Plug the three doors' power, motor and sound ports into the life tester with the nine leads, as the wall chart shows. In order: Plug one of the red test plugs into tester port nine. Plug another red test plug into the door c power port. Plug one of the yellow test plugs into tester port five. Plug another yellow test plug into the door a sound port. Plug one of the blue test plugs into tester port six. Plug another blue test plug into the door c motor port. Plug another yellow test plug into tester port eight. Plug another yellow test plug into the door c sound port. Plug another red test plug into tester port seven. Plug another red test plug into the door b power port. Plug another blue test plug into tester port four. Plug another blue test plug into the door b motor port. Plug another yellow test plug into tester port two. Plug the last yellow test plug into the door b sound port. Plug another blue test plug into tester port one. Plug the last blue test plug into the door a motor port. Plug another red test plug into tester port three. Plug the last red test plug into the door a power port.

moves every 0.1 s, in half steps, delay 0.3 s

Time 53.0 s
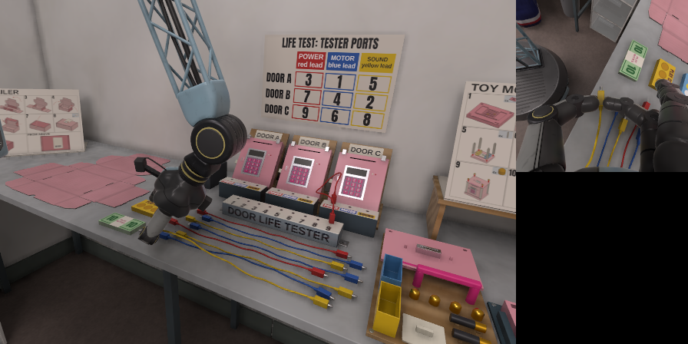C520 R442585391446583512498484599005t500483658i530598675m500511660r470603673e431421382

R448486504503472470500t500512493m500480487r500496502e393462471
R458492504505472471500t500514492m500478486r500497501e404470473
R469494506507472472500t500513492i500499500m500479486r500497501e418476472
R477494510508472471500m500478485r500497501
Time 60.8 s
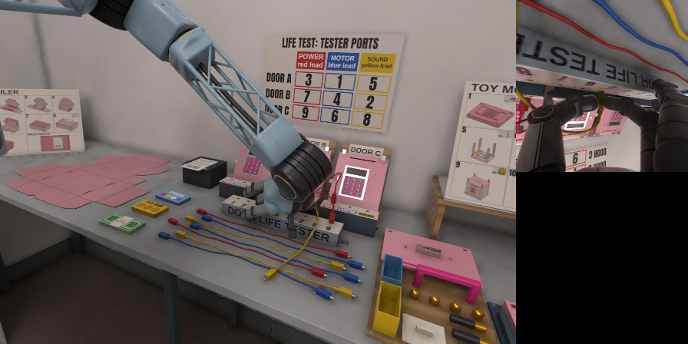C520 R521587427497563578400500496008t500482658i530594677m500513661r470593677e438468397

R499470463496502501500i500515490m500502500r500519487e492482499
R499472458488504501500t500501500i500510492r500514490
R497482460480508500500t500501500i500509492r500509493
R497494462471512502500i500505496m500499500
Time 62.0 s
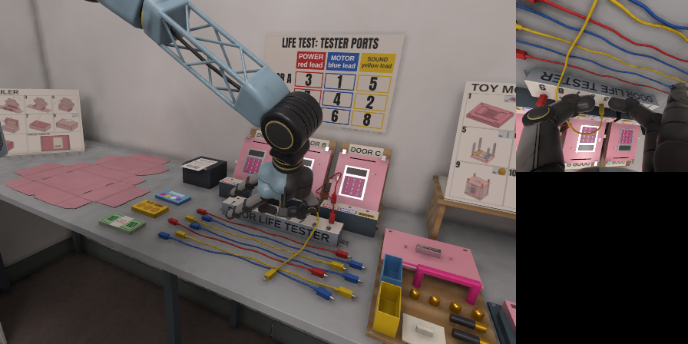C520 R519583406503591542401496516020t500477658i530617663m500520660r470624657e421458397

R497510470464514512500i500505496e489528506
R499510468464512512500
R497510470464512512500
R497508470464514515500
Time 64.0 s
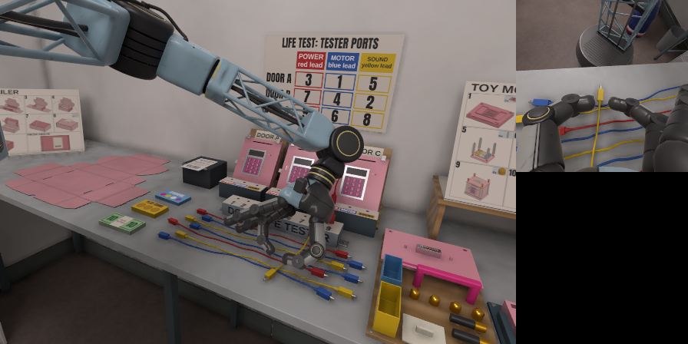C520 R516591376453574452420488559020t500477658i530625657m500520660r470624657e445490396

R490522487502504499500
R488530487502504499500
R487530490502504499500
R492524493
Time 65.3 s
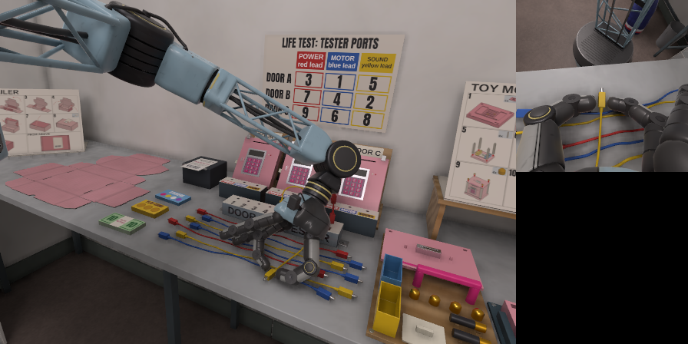C520 R513599373452574453423488562013t500480658i530625657m500517660r470625656e445494395

Rt500504498i500497503m500490495r500497503
Rt500510494i500493506m500481489r500493506
R500488500t500515492i500493506m500475484r500493506
R500474497t500515491i500492506r500493506
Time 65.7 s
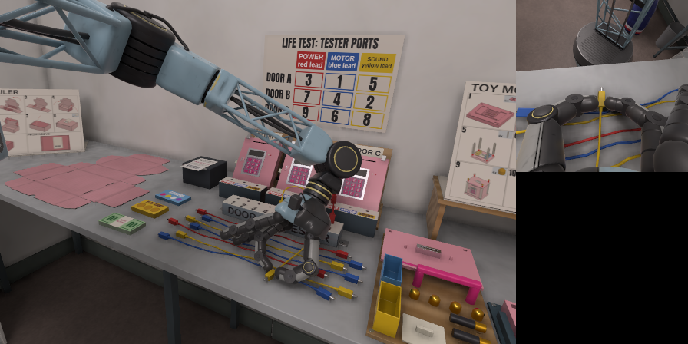C520 R513599373451574453423488562008t500482657i530625657m500514660r470625656e445494395

R504466495t500516491i500492506r500492506
R505466496t500512493i500492506m500481488r500492506
R503480498t500509495i500492505m500486492r500492506
R500492500t500507497i500492505m500489494r500492505
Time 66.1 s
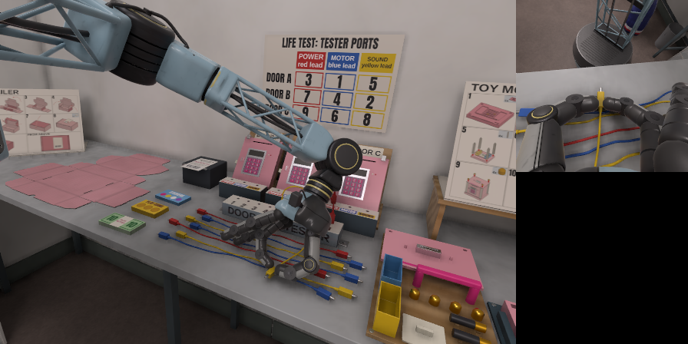C520 R513595373451574454423488562005t500483657i530616664m500511659r470618662e444491396

Ri500492505r500492505
Ri500492505r500492505
R500500500t500507496i500494503r500492505
R499496508503498498500
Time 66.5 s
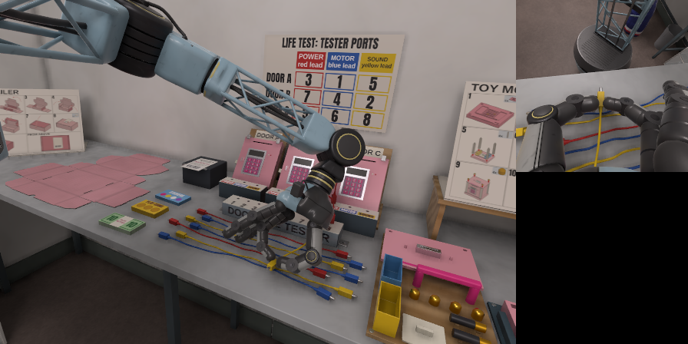C520 R514592373451574453423488562005t500483658i530606671m500512660r470608669e444489396

R497492520508496494500
R493484538516494488500i500497501e458470511
R490480550524492482500e441460512
R489476561527490479500i500497501
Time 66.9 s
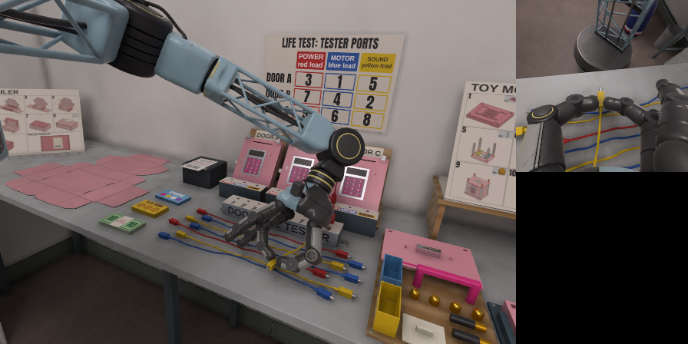C520 R514591374453575454422488561005t500483658i530599675m500512660r470600675e442487396

R488474564529490478500t500509495i500498501m500486492
R490476563529490478500t500510494m500484490
R488474564531490479500t500509495i500498501m500486492r500499500
R490474566533488480500t500510494i500499500m500484490
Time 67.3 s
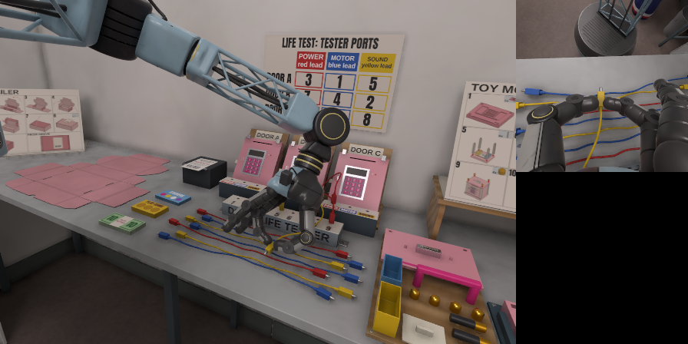C520 R512587386466587465417489554005t500483658i530596676m500512660r470599675e429478399

R491476564533488480500t500512494m500482489r500499500e442454496
R490476563531488481500t500513493m500479487r500498501e446462495
R490476563532490483500t500514492m500477485r500497501
R490476563534490485500t500515491m500476484
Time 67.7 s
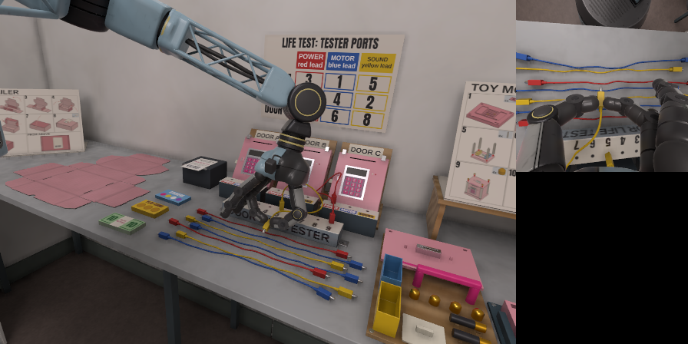C520 R511582400482597485411490545005t500483658i530594677m500511660r470598675e417467399

R490478563534488485500
R490478563535488486500
R490476563535488486500e476466491
R493476560536488488500e480476493
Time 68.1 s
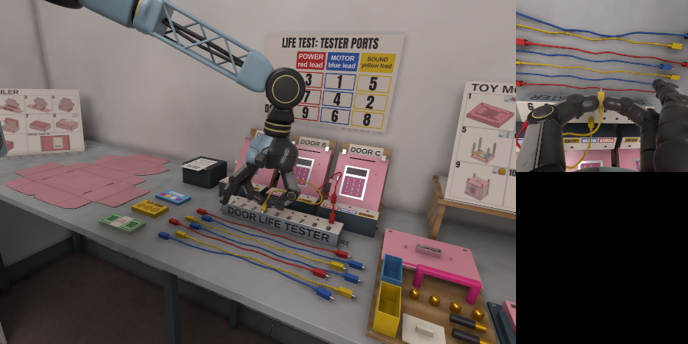C520 R509577415494600507407492535005t500484658i530594676m500512660r470595676e408458397

R492480562536488488500
R492480562537488489500
R493478563538488491500
R494478562537488492500
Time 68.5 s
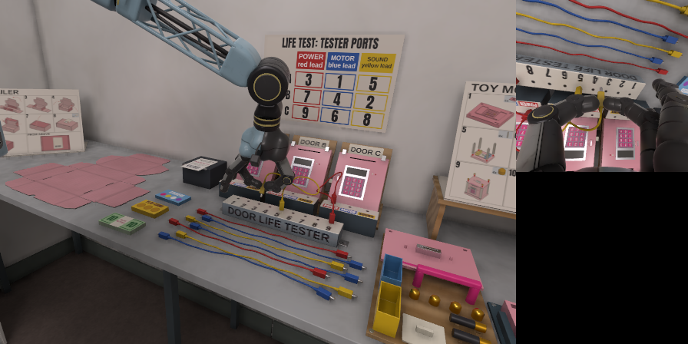C520 R507573429502595531403493525005t500484658i530594676m500512660r470595676e404452395

R493480563537488492500e507508502
R493480563538488494500
R492484562536488495500
R495500554532488496500
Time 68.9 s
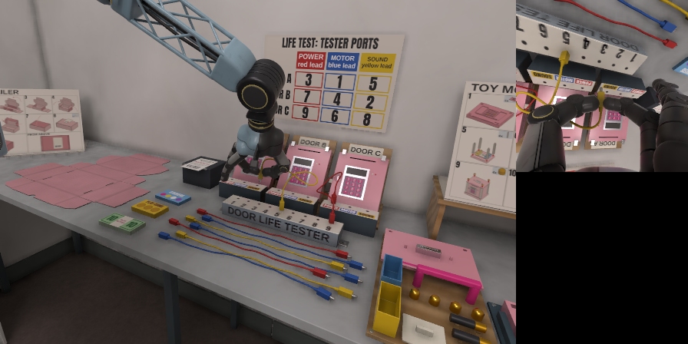C520 R506568443504584555401495514005t500484658i530594676m500512660r470595676e405450395

R496520541525490496500
R498544524516494498500e520552513
R498558511e517558512
R500554503504500502500
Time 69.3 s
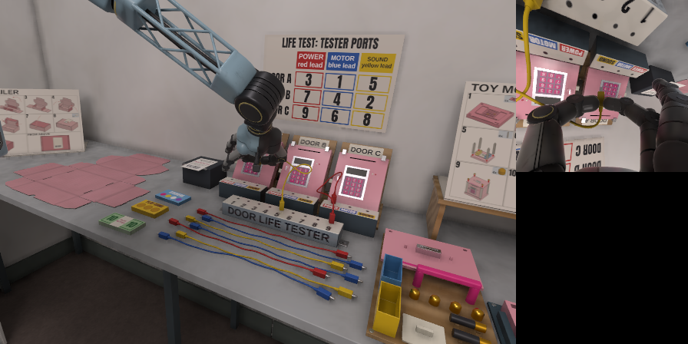C520 R504566456501569573400496505005t500484658i530594676m500512660r470595676e409454396

R502536499503500500500m500477485r500499500
R502518499t500511494i500498501m500482490r500497501
Rt500508496i500496502m500487493r500496502
Ri500498501r500499501
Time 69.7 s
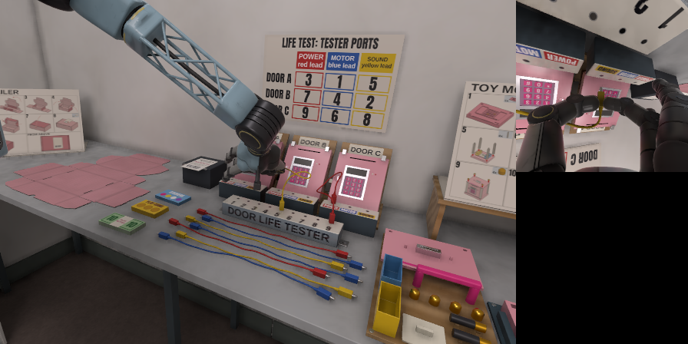C520 R504577458500565576400496503005t500484658i530594676m500512660r470595676e411463398

R499500498i500501500r500501500
Rr500502499
hold
hold
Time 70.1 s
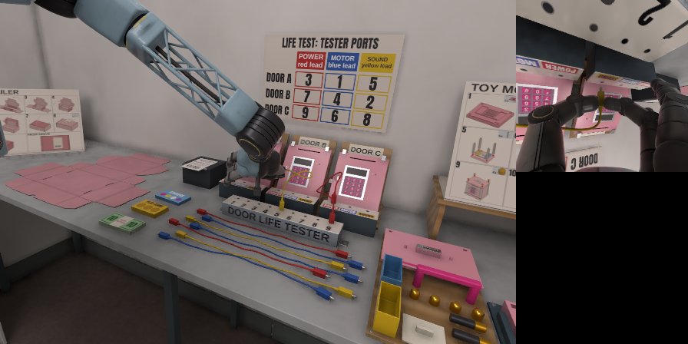C520 R504578458500564577400496503005t500483658i530591678m500512660r470592678e412464398

hold
hold
hold
hold
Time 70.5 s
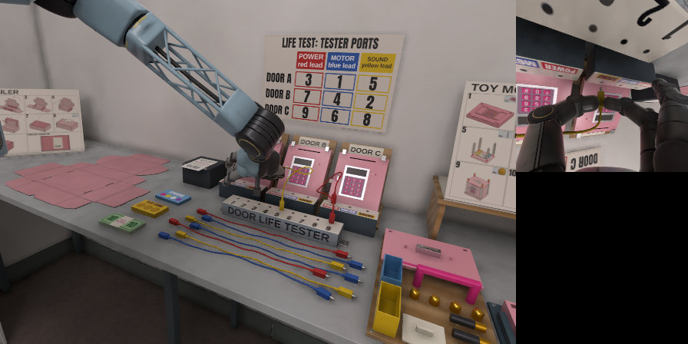C520 R504578458500564577400496503005t500483658i530594677m500512660r470594677e412464398

hold
R498504504
R497510510500500497500
R497516510502500496500
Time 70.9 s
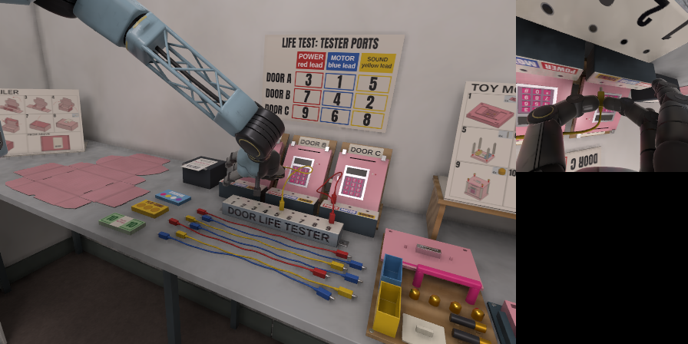C520 R504578458500564577400496503005t500483658i530594677m500512660r470594677e412464398

R499518506
R500514503
R500510500
R499508498499500498500t500509495i500501499m500485491r500501500
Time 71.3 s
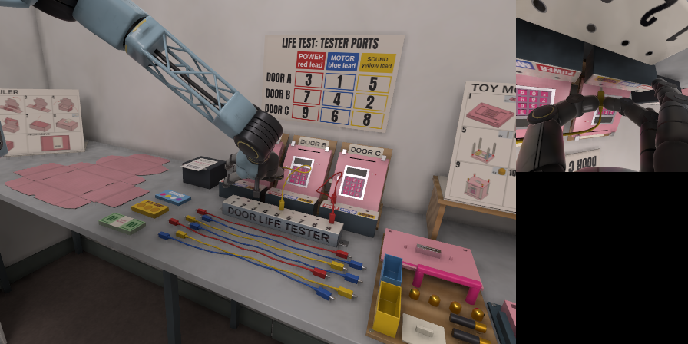C520 R504581460501564577400498503005t500483658i530594677m500512660r470594677e411467399

Rt500511494m500482490
Rt500512493m500480488
Rt500514492m500478486
R500504500500498500500t500516491m500475483
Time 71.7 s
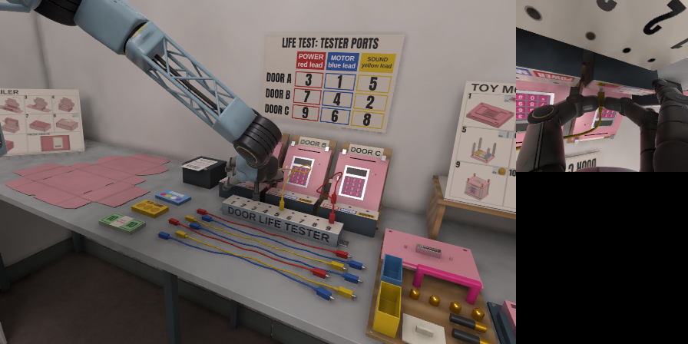C520 R504582460502564577400499503005t500484658i530594677m500512660r470594677e411467399

R501510502500488500500
R502514503500474500500
R504516502498468501500e545534503
R504514502498470501500e544532502
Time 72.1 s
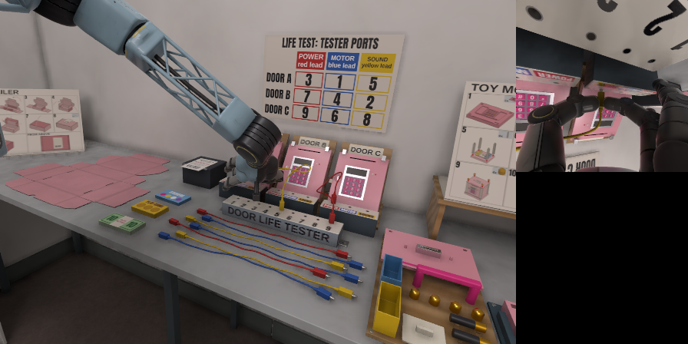C520 R504582460499564577400499500005t500484658i530594676m500512660r470595677e412468399

R501516502500494500500e511520502
R498516501501518502500
R494510502500530500500
R494512502500530500500
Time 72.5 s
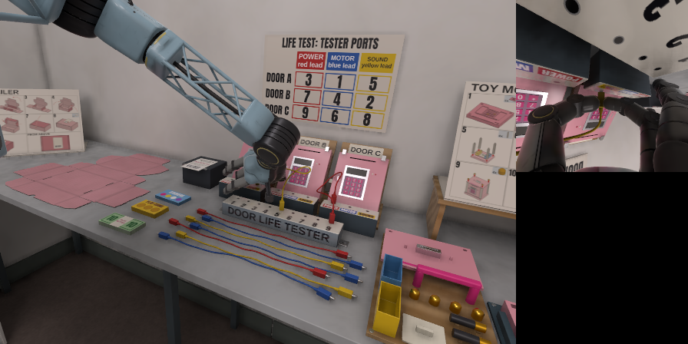C520 R504584460487564576401499484005t500484658i530594676m500512660r470595677e419473399

R496512501500520500500
hold
R499508498
R499506498
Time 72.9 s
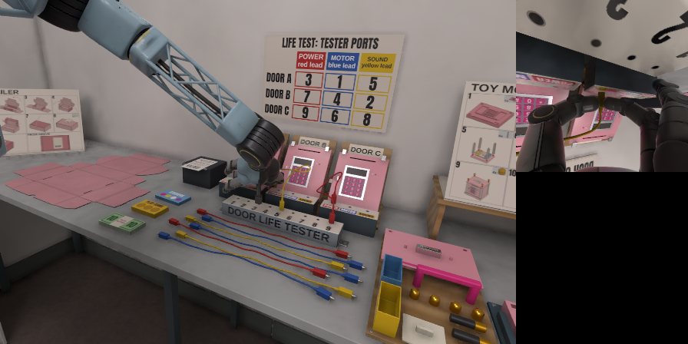C520 R504584460501563577400499502005t500484658i530594676m500512660r470595677e412469399

hold
hold
R500500500
R500496500
hold
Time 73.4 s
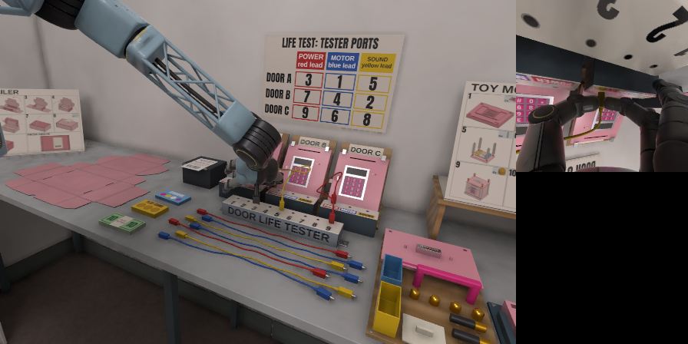C520 R504584460502564577400499503005t500484658i530594676m500512660r470595677e411469399

Rt500513493i500499501m500479487r500498500
Rt500513492r500499500
Rt500514491m500477485
Rt500511493m500481488
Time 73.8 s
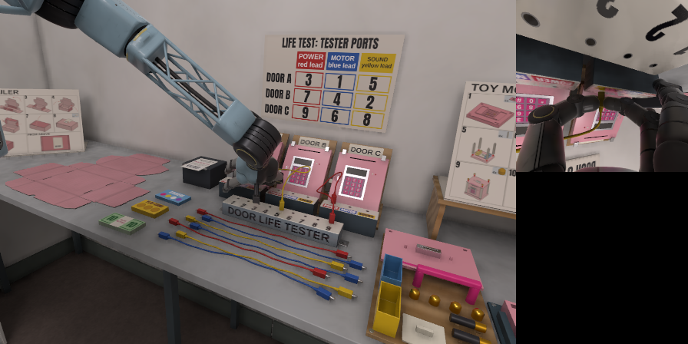C520 R504584460501564577400499503004t500484658i530594677m500512660r470593677e411468399

Rt500504498i500501500m500493497
R500500500t500499500m500500501
Rm500501500
Rt500499500
Ri500499500m500501499
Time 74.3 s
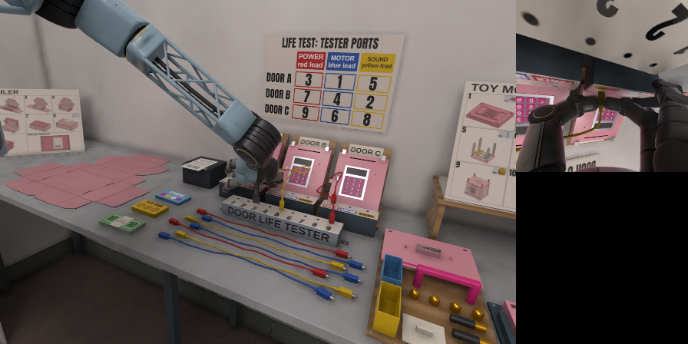C520 R504584460501564577400499503006t500483658i530595677m500512661r470593677e411468399

R499500498t500497500m500503500
R500494493t500493500i500510495m500508499r500510495
R500486490498502501500t500491500i500517491r500519489
R500474483496504501500t500496499i500521487m500504499r500520488
R499468478492508503500t500500499i500519487m500501500r500519487e481468495
R499470478486514505500i500514490r500514490
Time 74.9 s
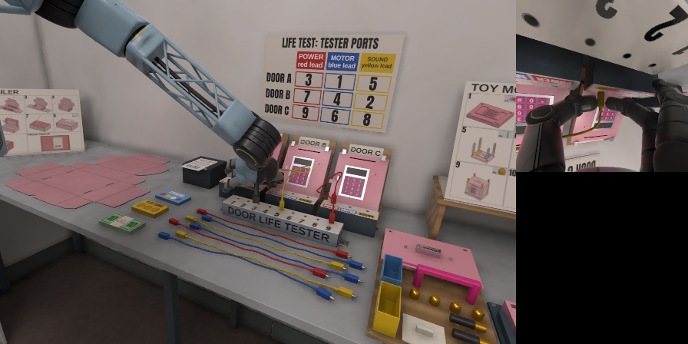C520 R504583459502564577400499503017t500479658i530600674m500518660r470599674e411467399

R501478482480520507500i500508493r500508494
R499482486477524513500r500504497
R500484487475526514500r500502498
R500486490474528515500i500502499
